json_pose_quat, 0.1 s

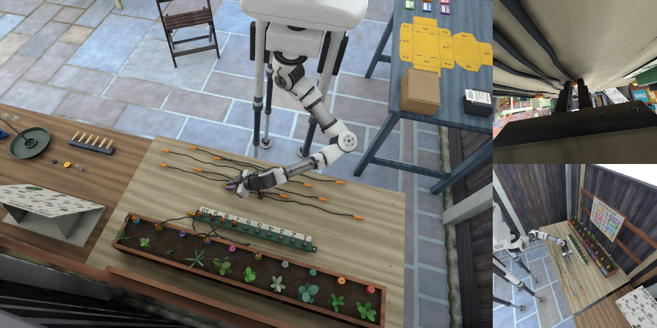R 648 -146 17, 1 -77 -64, 100 2 0, 12. Base. Camera 1146 114 1151, -48 -16 -86, -29 96 -2
{"arm": {"position": [0.648, -0.146, 0.017], "rotation": [0.302, 0.634, 0.646, -0.298], "gripper": 0.012}, "base": [0.000, 0.000, 0.000]}

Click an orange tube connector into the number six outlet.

{"arm": {"position": [0.648, -0.146, 0.019], "rotation": [0.302, 0.640, 0.643, -0.292], "gripper": 0.000}}
